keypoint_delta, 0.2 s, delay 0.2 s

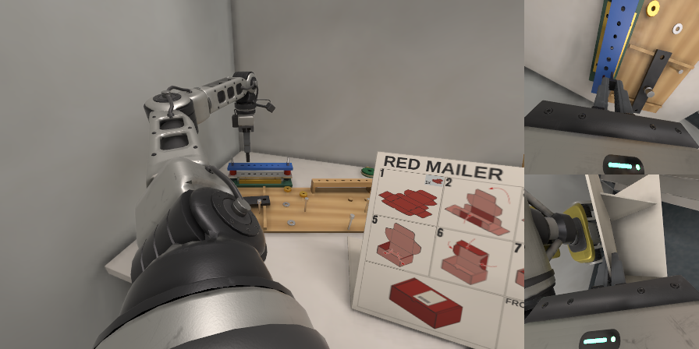R 225 230 -140, -54 81 20, 83 49 25, 3. L -52 250 648, 0 100 0, 7 0 -100, 12. Base. Head 74 29. Camera 405, 0 48 88, 100 0 0

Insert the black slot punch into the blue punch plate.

R501499500502502501494498499 L478505513496499512501499489 B500500500
